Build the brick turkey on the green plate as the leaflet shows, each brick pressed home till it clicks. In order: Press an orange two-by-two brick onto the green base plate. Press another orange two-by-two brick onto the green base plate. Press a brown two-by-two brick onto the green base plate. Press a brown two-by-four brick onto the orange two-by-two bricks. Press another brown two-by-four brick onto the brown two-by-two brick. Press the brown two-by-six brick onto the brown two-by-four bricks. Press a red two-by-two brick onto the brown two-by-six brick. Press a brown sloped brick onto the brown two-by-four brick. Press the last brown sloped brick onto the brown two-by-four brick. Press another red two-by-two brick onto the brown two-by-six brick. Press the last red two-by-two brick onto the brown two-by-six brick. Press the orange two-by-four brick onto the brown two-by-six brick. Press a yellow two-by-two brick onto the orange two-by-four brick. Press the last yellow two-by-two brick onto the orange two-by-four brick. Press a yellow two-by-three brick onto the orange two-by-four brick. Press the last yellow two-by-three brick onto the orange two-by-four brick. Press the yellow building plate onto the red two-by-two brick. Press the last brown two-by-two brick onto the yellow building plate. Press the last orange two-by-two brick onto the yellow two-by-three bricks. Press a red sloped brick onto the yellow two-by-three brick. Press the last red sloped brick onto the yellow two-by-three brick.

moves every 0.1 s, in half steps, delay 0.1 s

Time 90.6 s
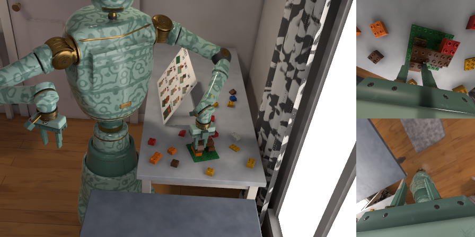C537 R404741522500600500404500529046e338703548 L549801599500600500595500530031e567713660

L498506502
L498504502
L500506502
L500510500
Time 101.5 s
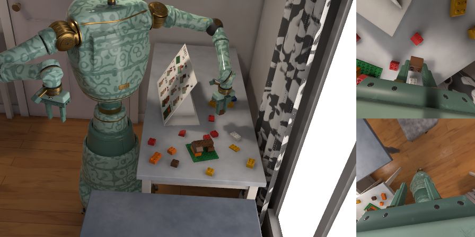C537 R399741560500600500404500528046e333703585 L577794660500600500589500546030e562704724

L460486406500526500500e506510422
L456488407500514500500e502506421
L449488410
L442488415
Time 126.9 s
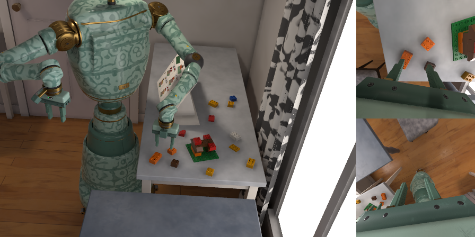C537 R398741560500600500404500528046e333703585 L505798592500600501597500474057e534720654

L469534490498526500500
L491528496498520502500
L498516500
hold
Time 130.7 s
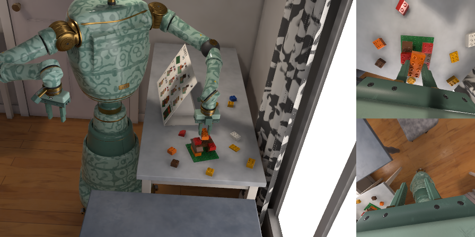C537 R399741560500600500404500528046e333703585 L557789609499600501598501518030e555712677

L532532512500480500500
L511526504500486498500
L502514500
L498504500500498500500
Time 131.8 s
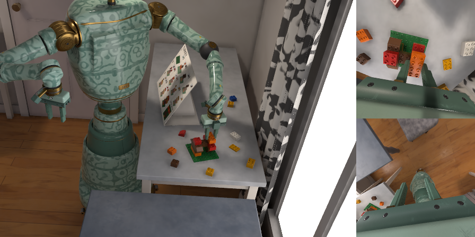C537 R398741560500600500404500528046e333703585 L561795610499600501596501528030e554715677

L500504502
L500504502
L500504500
L498504500
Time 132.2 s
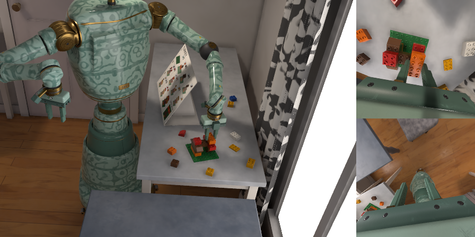C537 R398741560500600500404500528046e333703585 L561796610499600500596501529030e554715677

L498508500
L498514500
L498524502
L500532502
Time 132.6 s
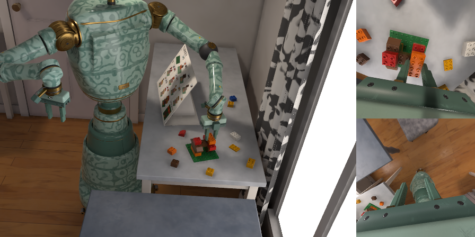C537 R398741561500600500404500528046e333703585 L561796610499600500596501529030e554716676

L500534502
hold
L498534502500502500500
hold
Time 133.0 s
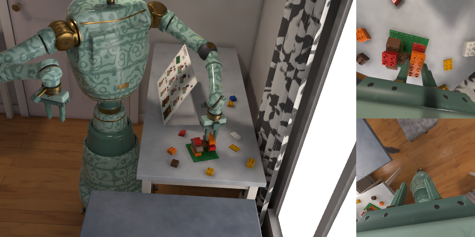C537 R398741561500600500404500528046e333703585 L562796610500600500596500529031e553716676

hold
L498518502
L498504502e504494501
L498498502
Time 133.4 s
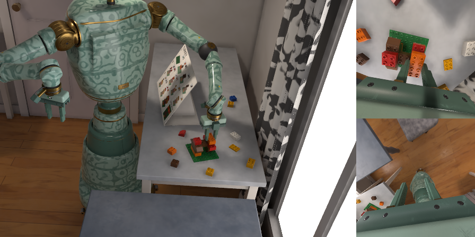C537 R398741561500600500404500528046e333703585 L562796610500600500596500528030e554716677

L498492502
hold
hold
L500502500
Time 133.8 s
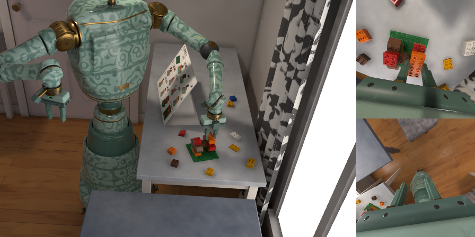C537 R398741560500600500404500528046e333703585 L561795610500600500596500528030e555714677

L500504500
L500506500
L500506500
L500506500
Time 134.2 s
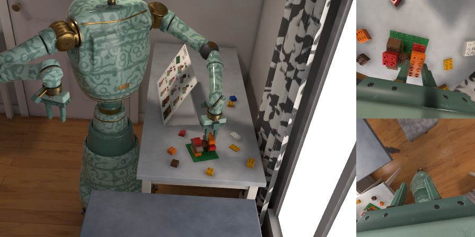C537 R398741560500600500404500528046e333703585 L561796610499600500596501528030e554715677

L500512502
L500520502500500498500
L500530502
L500530502
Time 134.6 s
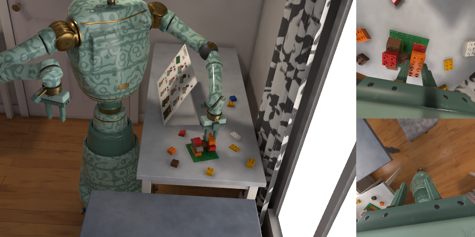C537 R398741561500600500404500528046e333703585 L561797610500600500596500528031e553715676

hold
hold
L500516502
L500508502
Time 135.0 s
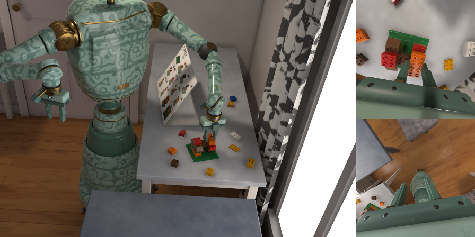C537 R398741561500600500404500528046e333703585 L561797610501600500596499528030e553716676

L500504502
L500504502500500502514
L500502502
L500498500
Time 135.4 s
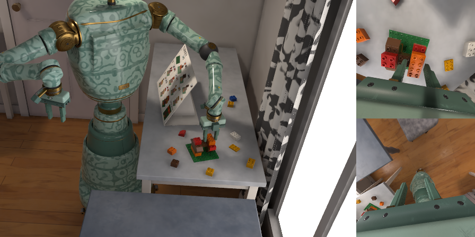C537 R398741560500600500404500528046e333703585 L561798610500600500596500528044e554716677

hold
L500494500
L501474504500502500500
L505454515500506500500
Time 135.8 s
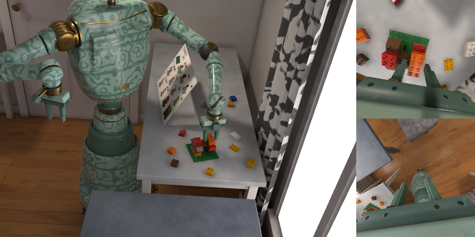C537 R398741560500600500404500528046e333703585 L561796610500600500596500528044e554715677

L520460550500508500500
L534476585500510500513
L539492602500512500500
L540506605502512502500
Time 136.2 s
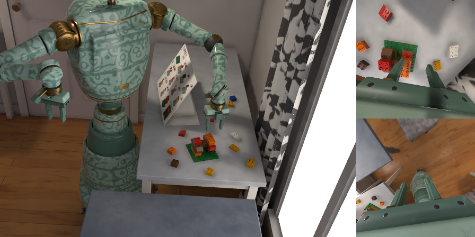C537 R399741560500600500404500528046e333703585 L567789626501600499598500520057e562710694

L540512605502512502500
L540514605502512500500
L540514605500512500500
L540514605500510500500e498482579
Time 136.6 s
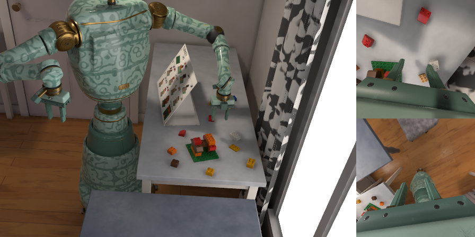C537 R398741560500600500404500528046e333703585 L575791646500600500599500512057e563708709

L538514604502510500500e496478570
L539514602502512500500
L541514603500512500500
L541514603500512500500
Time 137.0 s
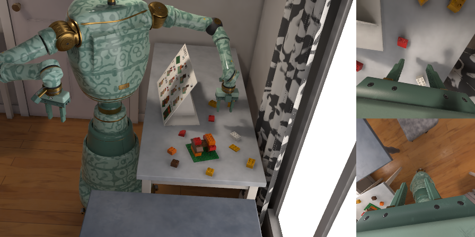C537 R398741560500600500404500528046e333703585 L584794669500600500600500503057e562704726

L540512605500512500500
L538512604500512500500
L539516602500512500500
L537520598500512500500
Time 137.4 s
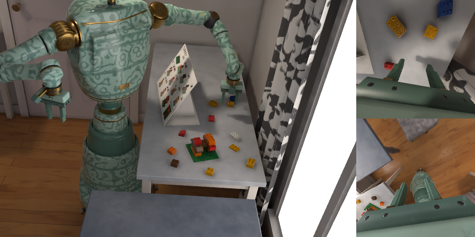C537 R398741560500600500404500528046e333703585 L593797692500600500600500494057e559700738

L532526585500512500500
L525530565502510500500
L514532537502508500500
L506528513500508500500
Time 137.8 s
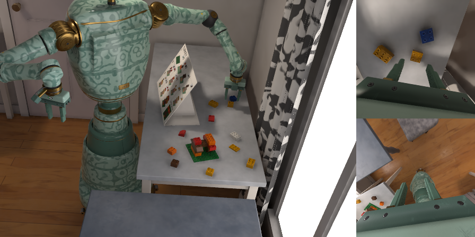C537 R398741560500600500404500528046e333703585 L599804709500600500599500486057e557700742

L500516502
L500504500
hold
hold
hold
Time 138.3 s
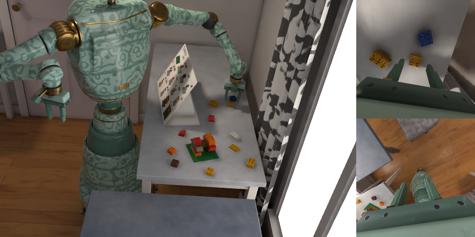C537 R398741560500600500404500528046e333703585 L600807709500600500599500483057e557703740

L498510500500504500500
L496520499500506500500
L496522499500504500500
L498520500
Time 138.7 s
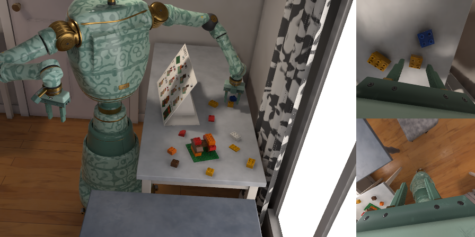C537 R398741560500600500404500528046e333703585 L599810709499600500598501480057e557704739

L500518500
L500514500500500498460
L500506500500500498460
L500502500500500500460
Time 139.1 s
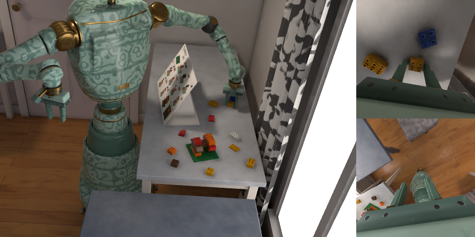C537 R398741560500600500404500528046e333703585 L599813709500600500598500480031e557707737

L500500500500500500490
L500500500500500500490
L500500500500500500490
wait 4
L499476496500498500500
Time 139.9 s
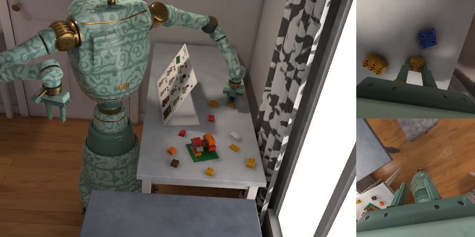C537 R398741560500600500404500528046e333703585 L599813709500600500598500480030e557707737

L497452483500494500500
L490446452500490500500
L484450420500486500500
L483462403500486502500
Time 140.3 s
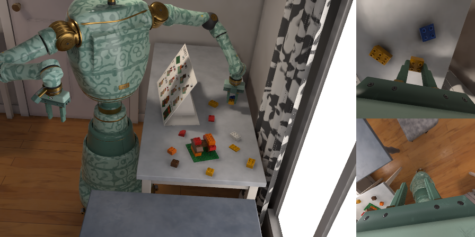C537 R398741560500600500404500528046e333703585 L598804702501600500599499486030e558702739

L482472397500488502500e516504458
L478476397500488500500
L473476398500486500500
L467478401500486500500
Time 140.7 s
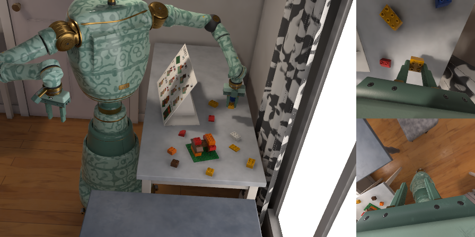C537 R399741560500600500404500528046e333703585 L594798682500600500600500495030e561703732

L465478402500486500500
L458478403500488500500
L452478404498488500500
L445478409498486500500
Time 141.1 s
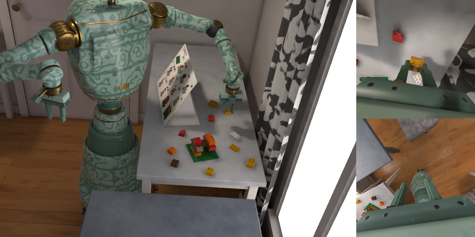C537 R399741560500600500404500528046e333703585 L586793660500600500600500505030e563706720

L440478414500486500500e505500438
L435478417500486500500e501500435
L431480419500488500500e497500435
L431484419500488500500
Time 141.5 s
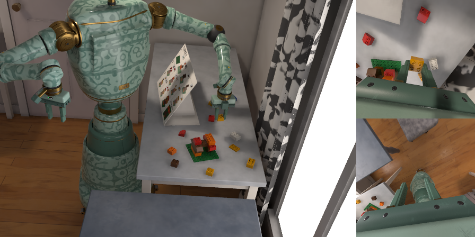C537 R398741560500600500404500528046e333703585 L573789640500600500599500516030e564706706

L434492423500486500500
L451514443498486502500
L469536466498490502500
L484540485500494500500
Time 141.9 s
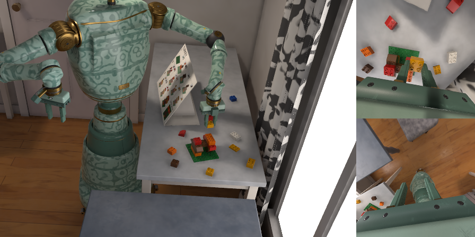C537 R398741560500600500404500528046e333703585 L560788624500600500597500526030e561708692

L494532497
L500518500
hold
hold
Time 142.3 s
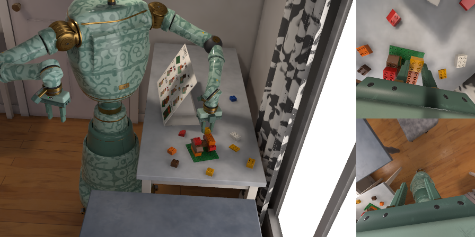C537 R398741560500600500404500528046e333703585 L558795622500600500596500528030e559712688

hold
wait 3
L499502496
L499504492502500500500
L499504492
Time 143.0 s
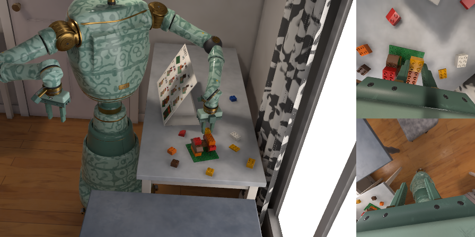C537 R398741560500600500404500528046e333703585 L558795622500600500596500528030e559712688

L501504496
L500504500
L502504500
L500506500
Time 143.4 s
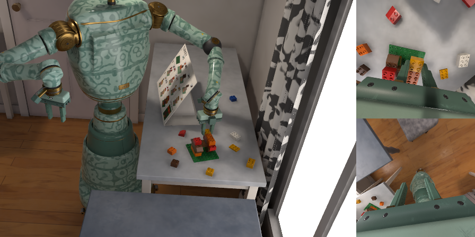C537 R398741560500600500404500528046e333703585 L558797621500600501596500528030e558713686

L500508502
L500508502
hold
hold
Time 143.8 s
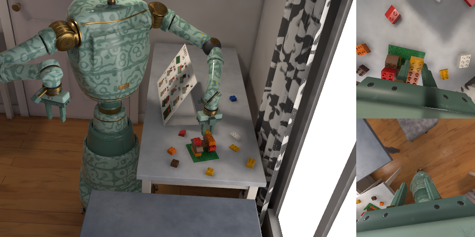C537 R398741560500600500404500528046e333703585 L558797621500600501596500528030e558714686

L500504500
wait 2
L500502500500500500515
hold
L500500500
L500496502
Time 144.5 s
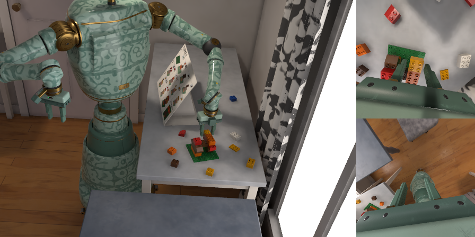C537 R399741560500600500404500528046e333703585 L558798621500600501596500528045e558714686

L500492502
L500472500
L500450500
L500436500
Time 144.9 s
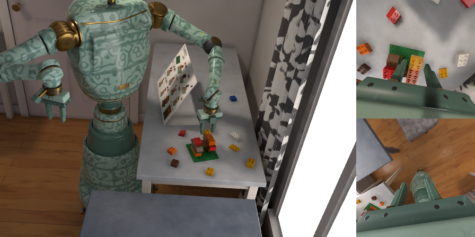C537 R399741560500600500404500528046e333703585 L558793621500600501596500528045e559712687

L500438500
L500462500
hold
hold
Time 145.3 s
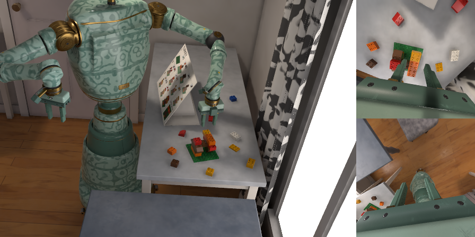C537 R398741560500600500404500528046e333703585 L558783621500600501596500528045e561707689

hold
hold
B502499499
B506497496
B511495493
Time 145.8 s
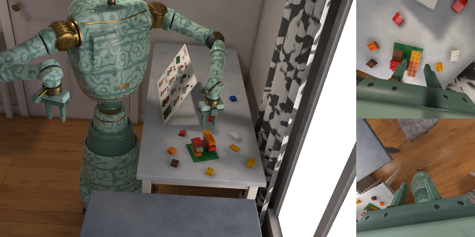C537 R398741560500600500404500528046e333703585 L558783620500600501596500528045e561707688

B515493491
B519492489
B522490487
B525489485
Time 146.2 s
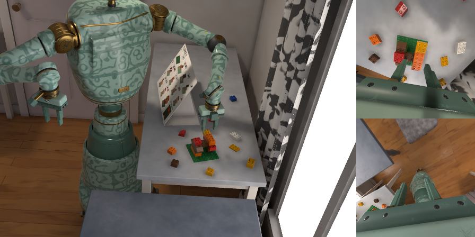C537 R397741554500600500405500531046e332703581 L558783610500600501597500525045e563707678

B526488484
B527487484
B527487484
B527488484
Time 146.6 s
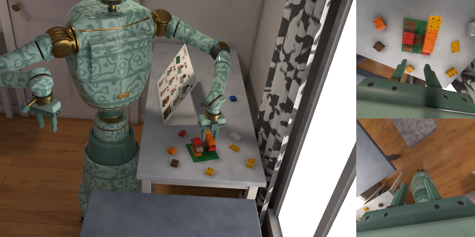C537 R393741542500600500407500536046e329703572 L557783589500600501598500520045e566707654

B526489485
B523489486
B519491488
B516493491
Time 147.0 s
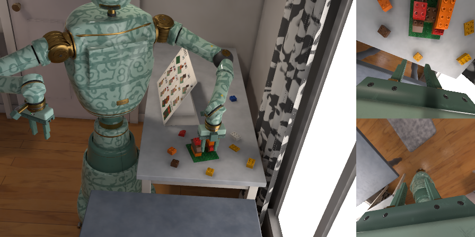C537 R390741533500600500408500540046e327703566 L555784574500600501599500516045e567707641

B512494493
B508496495
hold
hold
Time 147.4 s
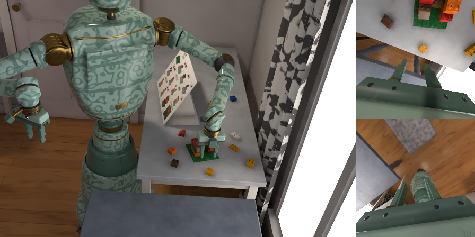C537 R387741528500600500409500542046e326703563 L554783565500600501599500514045e567707632

hold
L506514508500514500512
L510530512500526500500
L515542518500530500500
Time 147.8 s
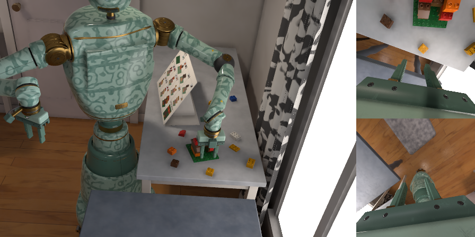C537 R387741528500600500409500542046e326703563 L554785565500600501600500509051e567707632

L519552525498532500500
L519556527498532500500
L517556525500530500500
L513550518500530500500
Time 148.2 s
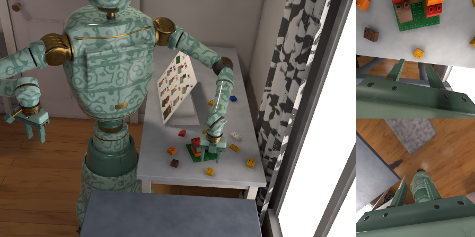C537 R387741528500600500409500542046e326703563 L558796570500600500599500485057e566713636

L510542512498530502500
L504532506498520500500
L500522502500510500500
L500510500500504500500
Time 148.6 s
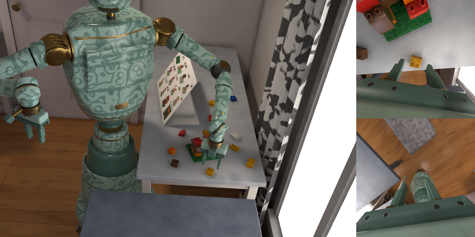C537 R387741528500600500409500542046e326703563 L561806573500600500594500465057e564718636

hold
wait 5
L500498500
hold
hold
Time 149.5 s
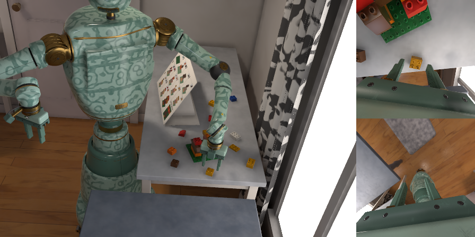C537 R387741528500600500409500542046e326703563 L561807573500600500593500464057e564719636

hold
L500510498500502500500
L500518498500504500500
L500522498
L500520500
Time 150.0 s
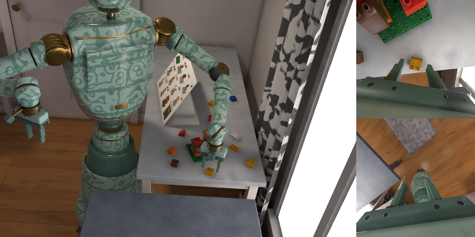C537 R387741528500600500409500542046e326703563 L561810572500600500593500462057e563720635

L500518502
L500514500500500500460
L500506500500500500460
L500502500500500500460
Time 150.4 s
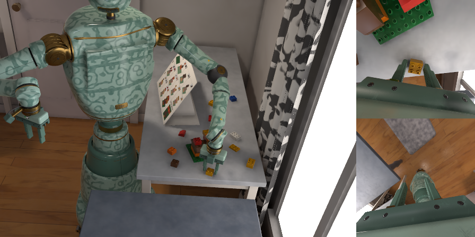C537 R387741528500600500409500542046e326703563 L561813572500600500593501462031e562722634

L500500500498500500490
L500500500498500500490
L500500500500500500490
hold
